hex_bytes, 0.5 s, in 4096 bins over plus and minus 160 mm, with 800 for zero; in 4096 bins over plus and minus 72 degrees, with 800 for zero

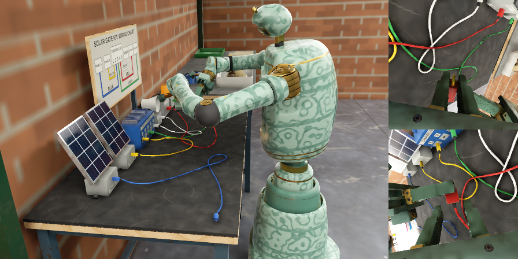R -12 457 1537, -45 66 -59, 12 71 70, 34. L -55 484 1511, 11 71 70, 12 -71 69, 13. Base. Camera 1465, -1 36 93, 100 4 0

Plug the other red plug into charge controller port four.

7FB8019EC800800800B0F800800800800800800FFF800800800
